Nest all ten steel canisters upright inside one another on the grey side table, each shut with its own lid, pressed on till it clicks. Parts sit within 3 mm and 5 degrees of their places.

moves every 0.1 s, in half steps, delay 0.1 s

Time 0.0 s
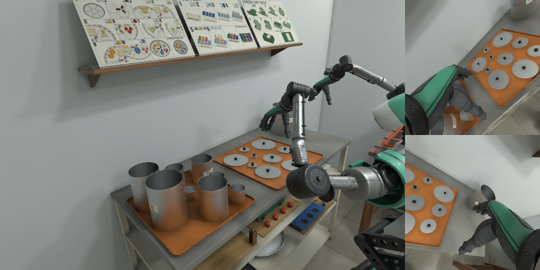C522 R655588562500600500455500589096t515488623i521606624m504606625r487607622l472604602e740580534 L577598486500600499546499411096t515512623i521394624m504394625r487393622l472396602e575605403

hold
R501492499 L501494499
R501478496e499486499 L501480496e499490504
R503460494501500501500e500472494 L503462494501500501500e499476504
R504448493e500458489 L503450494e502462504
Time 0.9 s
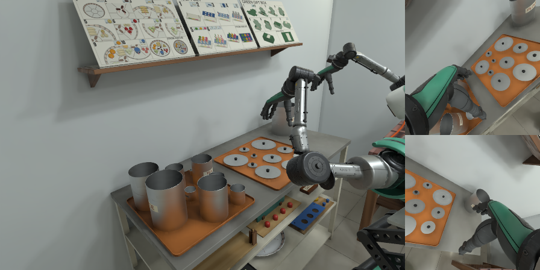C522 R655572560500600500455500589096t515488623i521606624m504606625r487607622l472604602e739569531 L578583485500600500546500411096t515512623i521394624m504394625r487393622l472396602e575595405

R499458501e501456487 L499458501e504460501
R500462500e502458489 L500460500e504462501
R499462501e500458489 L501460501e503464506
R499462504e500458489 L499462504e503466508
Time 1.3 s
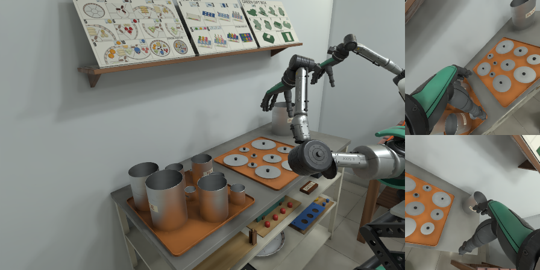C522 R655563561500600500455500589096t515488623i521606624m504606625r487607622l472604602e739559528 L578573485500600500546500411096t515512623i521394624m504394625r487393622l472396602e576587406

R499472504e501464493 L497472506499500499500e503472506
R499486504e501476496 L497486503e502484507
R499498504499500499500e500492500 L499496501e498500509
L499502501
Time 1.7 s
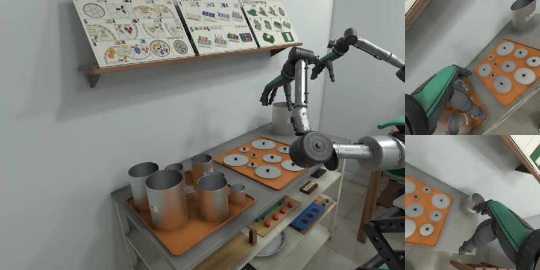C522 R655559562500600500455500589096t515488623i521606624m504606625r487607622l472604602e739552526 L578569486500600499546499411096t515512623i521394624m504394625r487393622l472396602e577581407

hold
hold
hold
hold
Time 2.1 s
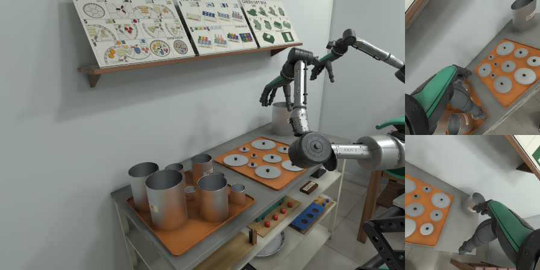C522 R655559562501600500454501589096t515488623i521606624m504606625r487607622l472604602e739552527 L577569486500600499546499411096t515512623i521394624m504394625r487393622l472396602e577582408

Ri501500500r500495501
Rm501500500r500472499l501485506
Ri502500500m502500500r501440477l505454502
Rr502441452l507437478
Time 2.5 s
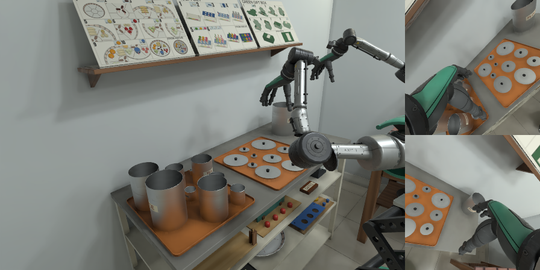C522 R655559562501600500454501589096t515488623i522605624m504606625r487588622l472596606e739552527 L577569486500600499546499411096t515512623i521394624m504394625r487393622l472396602e577582408

Rr505466447l506452454
Rr503492467l504481457
Rr500499492
Rr500500498l501500496
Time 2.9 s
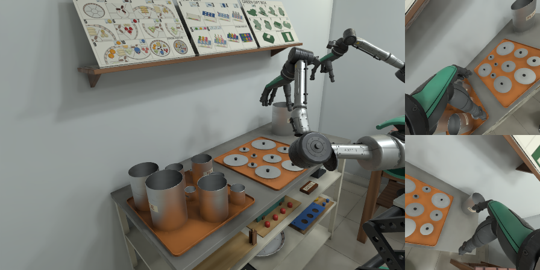C522 R655559562501600500455501589096t515488623i523606624m506606625r491540568l478538564e739552527 L577569486500600499546499411096t515512623i521394624m504394625r487393622l472396602e577582408

Rr499500498l501500498 B500501500
B500504501
B501509502
B501515503
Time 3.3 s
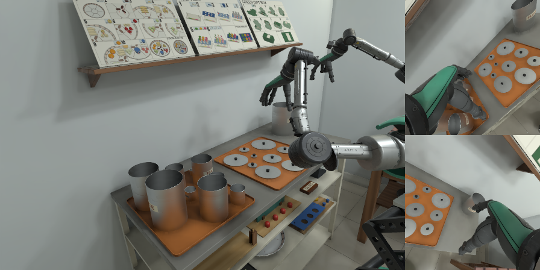C522 R654559562500600500454501589096t515488623i523606624m506606625r490540566l479539560e738552526 L577569486500600499546499411096t515512623i521394624m504394625r487393622l472396602e576582407

B501520504
B501525505
B501530506
B502535507
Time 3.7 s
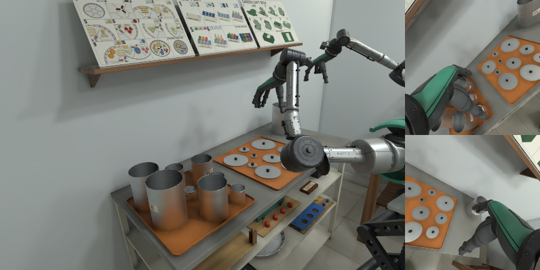C522 R643559557501600500453501588096t515488623i523606624m506606625r490540566l479539560e729552523 L567569480500600499547499412096t515512623i521394624m504394625r487393622l472396602e569582402

B502540509
B502544510
B502547510
B502551510
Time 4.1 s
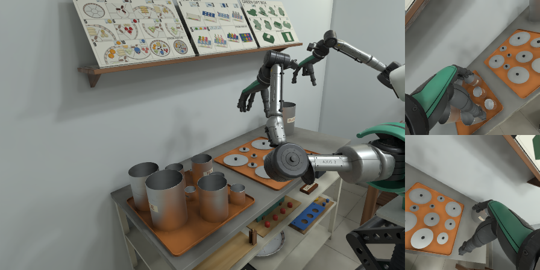C522 R623559547501600500451501587096t515488623i523606624m506606625r490540566l479539560e711552516 L549569468500600499550499413096t515512623i521394624m504394625r487393622l472396602e554582392

B502554511
B503557512
B503559512
B503560512
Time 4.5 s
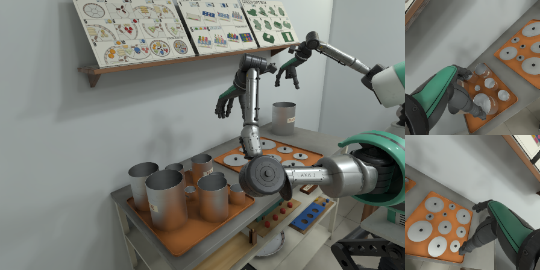C522 R597559534500600500448501585096t515488623i523606624m506606625r490540566l479539560e687552507 L526568453500600499553499415096t515512623i521394624m504394625r487393622l472396602e534582377

B502561513
B502562513
B503562513
B503562513
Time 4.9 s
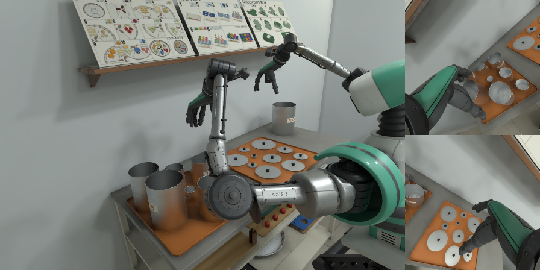C522 R569559518501600500445501583096t515488623i523606624m506606625r490540566l479539560e660552494 L501569434500600499556499417096t515512623i521394624m504394625r487393622l472396602e512582359

B502561513
B503559512
B503557512
B502556512
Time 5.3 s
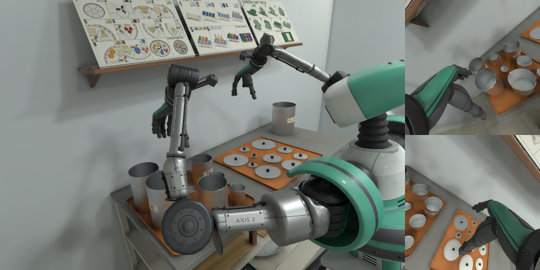C522 R541559501501600500441501581096t515488623i523606624m506606625r490540566l479539560e633552481 L476569415500600499559499419096t515512623i521394624m504394625r487393622l472396602e490582340

B502553511
B503549510
B502546510
L504498504 B502542509
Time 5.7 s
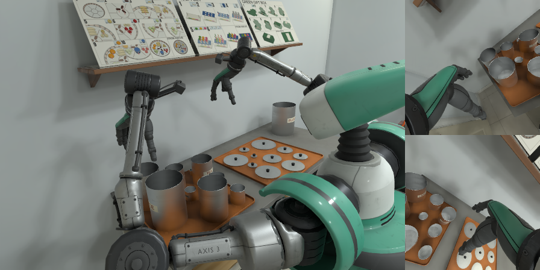C522 R518559486501600500439501579096t515488623i523606624m506606625r490540566l479539560e610552469 L456569397501600500562499421096t515512623i521394624m504394625r487393622l472396602e472582323

B502537507
B502533507
B501528506
B501523505
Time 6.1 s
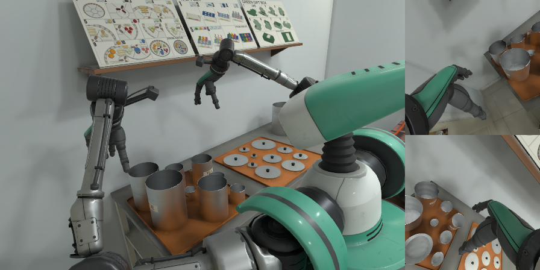C522 R503559475501600500437501578096t515488623i523606624m506606625r490540566l479539560e594552459 L443569385501600499564499423096t515512623i521394624m504394625r487393622l472396602e460582310

B501518504
B501512502
B500506501
hold
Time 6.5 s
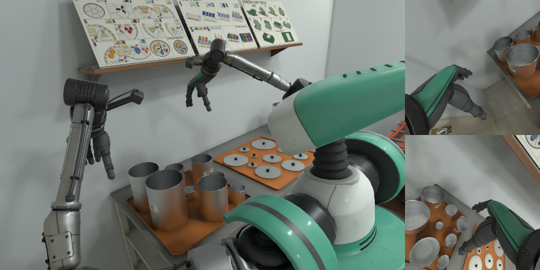C522 R496559470501600500436501577096t515488623i523606624m506606625r490540566l479539560e586552455 L437569379501600500564499423096t515512623i521394624m504394625r487393622l472396602e454582304

hold
hold
hold
hold
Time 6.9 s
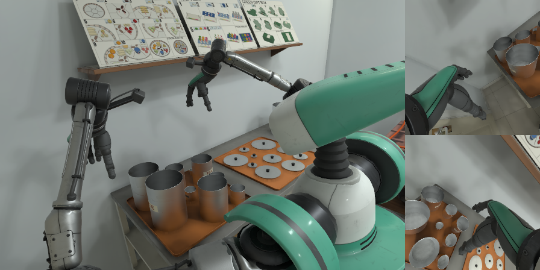C522 R496559470501600500436501577096t515488623i523606624m506606625r490540566l479539560e586552454 L438569380500600499564499423096t515512623i521394624m504394625r487393622l472396602e454582303

R484520485
R468542470499498499500
R453560459497498497500
R446570453497498497500
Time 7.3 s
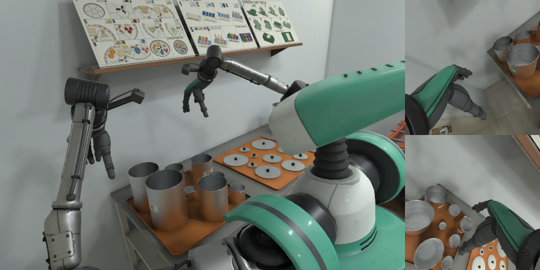C522 R492565466501600499436502576096t515488623i523606624m506606625r490540566l479539560e584553454 L437569380500600499564499423096t515512623i521394624m504394625r487393622l472396602e454582303

R443574450497498497500
R443572450496496499500
R443572450496496499500
R444572451497498497500
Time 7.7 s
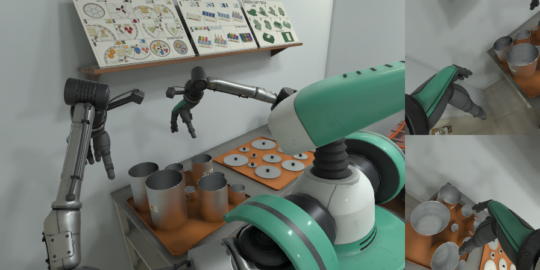C522 R479581455503600496434505575096t515488623i523606624m506606625r490540566l479539560e575558452 L437569379500600499564499423096t515512623i521394624m504394625r487393622l472396602e454582303

R446572450497498497500
R446574450496498499500
R444576451496498499500
R450576457497498497500
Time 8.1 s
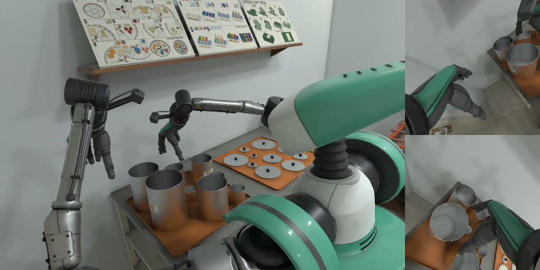C522 R467597444506600494433508574096t515488623i523606624m506606625r490540566l479539560e564564448 L437569380500600499564499423096t515512623i521394624m504394625r487393622l472396602e454582303

R465570467499498499500
R481556482497498500500
R493530493
R499510499
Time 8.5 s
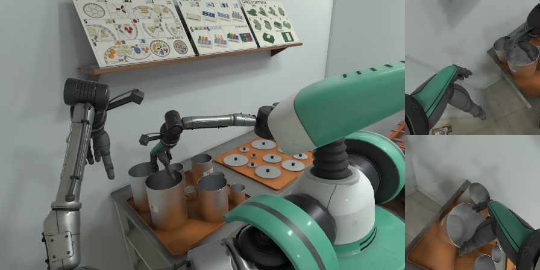C522 R460611438508599492432511572096t515488623i523606624m506606625r490540566l479539560e557570443 L437569379500600499564499423096t515512623i521394624m504394625r487393622l472396602e454582303

hold
hold
Rt500506501i498496501m498495500r500497502l502496500
Rt499513502r500501508
Rt499514501i498496501r499502508l502497500
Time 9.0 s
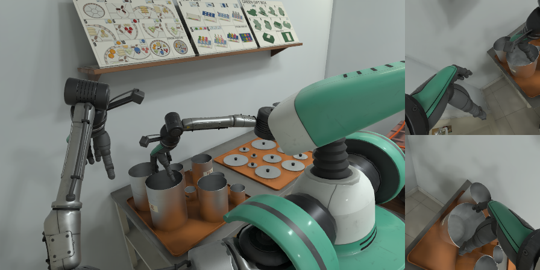C522 R460612438507599492432511572096t515489623i523605625m506605625r490539567l479538560e557571443 L437569379500600499564499423096t515512623i521394624m504394625r487393622l472396602e454582303

Rt500516500r499502508l501498502
Rr499503508
Rr499504508
Rr499504508l501500500
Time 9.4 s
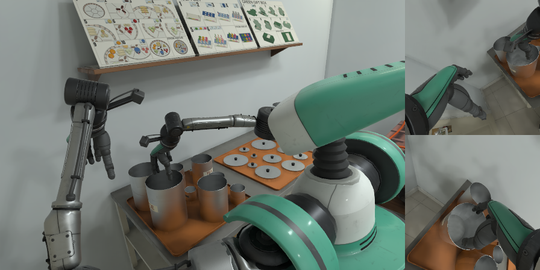C522 R460612438507599492432511572079t515508624i521601625m504602625r489540577l481534562e557571443 L437569380500600499564499423096t515512623i521394624m504394625r487393622l472396602e454582303

Rr500505508
Rr500506508
Rr500506508
Rr500507508
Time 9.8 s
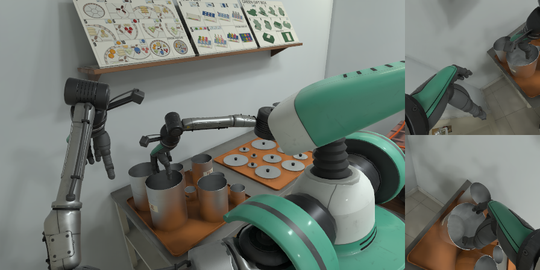C522 R460612438507599492432511572077t515510624i521601625m504602625r489547588l481534562e557571443 L437569380500600499564499423096t515512623i521394624m504394625r487393622l472396602e454582303

Rr500508507
Rr500508507
R497506500r500509506
R494518503r500509506
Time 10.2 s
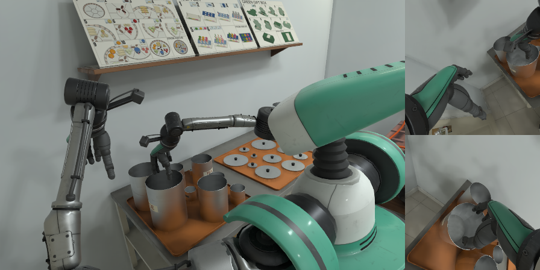C522 R460612438507599492432511572077t515510624i521601625m504602625r488556597l481534562e557571443 L437569380500600499564499423096t515512623i521394624m504394625r487393622l472396602e454582303

R494536503r500510505
R499550501r500510505
R500554500r500508504
R501550501r500506504
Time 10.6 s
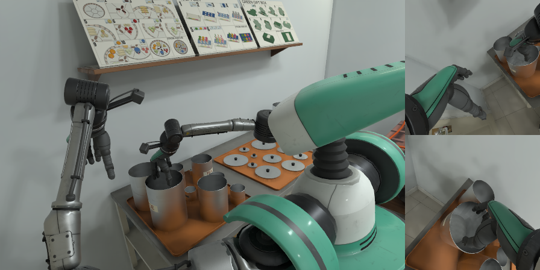C522 R459619438507599492432511572077t515510624i521601625m504602625r488568605l481534562e556574444 L437569379500600499564499423096t515512623i521394624m504394625r487393622l472396602e454582303

R501530501r500504503
R501510499r500504503
Rr500504503
Rr500503503
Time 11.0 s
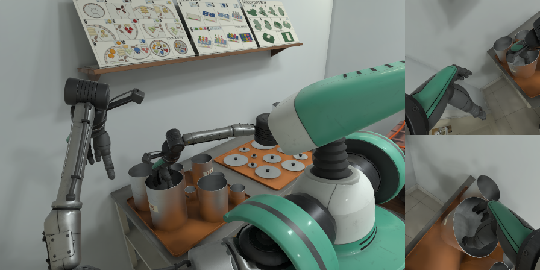C522 R459626439507599492432511572077t515510624i521601625m504602625r488575609l481534562e556577445 L437569380500600499564499423096t515512623i521394624m504394625r487393622l472396602e454582303

R500498500t500491500i500506498m500509499r499494503
Rt501485500i501514494m500515497r500500503
Rt502482499i502514494m500514497r500506503
Rt501483498i502513494m500510498r500513502
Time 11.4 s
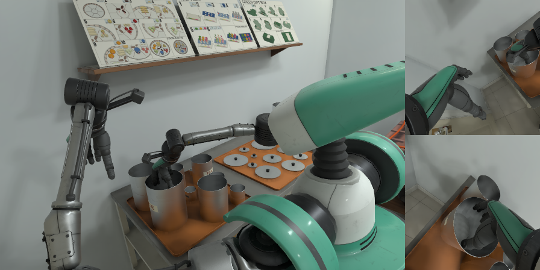C522 R459626439507599492432511572096t515500625i521610622m504612624r488575614l481534562e556577445 L437569380500600499564499423096t515512623i521394624m504394625r487393622l472396602e454582303

Rt502481496i501506498m500511497r499514501
Rt504476493i500503499m500515495r499513501
Rt506472490i500504498m500515494r499510501
Rt508471489i500509495m500515494r500507501
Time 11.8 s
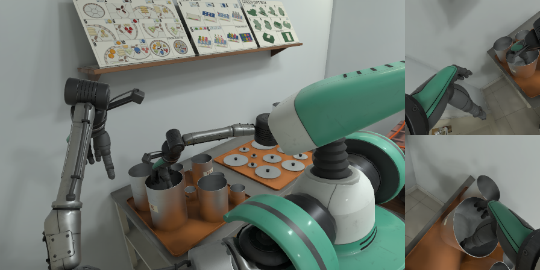C522 R459626439507599492432511572096t516499626i522616620m505613625r487592616l481534562e556577445 L437569380500600499564499423096t515512623i521394624m504394625r487393622l472396602e454582303

Rt508471489i501512493m499515494r500506501
Rt507469487i500509495r500505501
hold
R500500500500500500500
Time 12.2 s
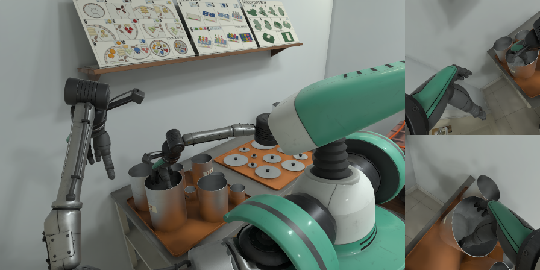C522 R459626439507599492432510572096t521499626i523616620m505613625r487600617l481534562e556577445 L437569380500600499564499423096t515512623i521394624m504394625r487393622l472396602e454582303

hold
R501498499
R501494499
R500488500
R500478500
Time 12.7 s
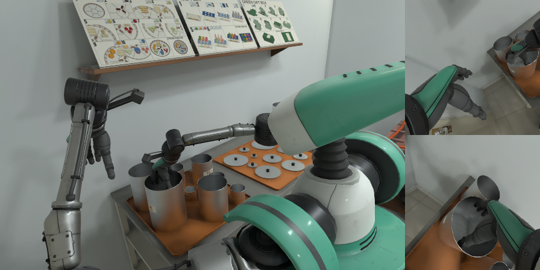C522 R459626438507599493432510572096t523499626i523616620m505612625r487600617l481534562e556577445 L437569380500600499564499423096t515512623i521394624m504394625r487393622l472396602e454582303

R501474499
R501480499
R500486500
hold
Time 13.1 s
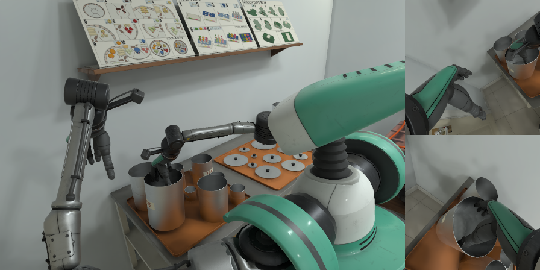C522 R459622438507599492432511572096t523498626i523616620m505612625r487600617l481534562e556575444 L437569380500600499564499423096t515512623i521394624m504394625r487393622l472396602e454582303

R501496501
R501494501
R500474500
R501448499500502500500
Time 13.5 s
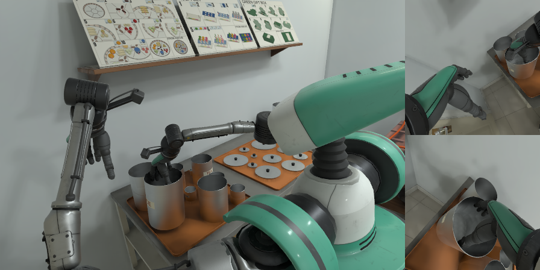C522 R459622439507599492432511572096t523498626i523616620m505612625r487600617l481534562e556575444 L437569380500600499564499423096t515512623i521394624m504394625r487393622l472396602e454582303

R503424500501504499500
R504408501501504499500
R510402510501504499500
R518402519503504500500
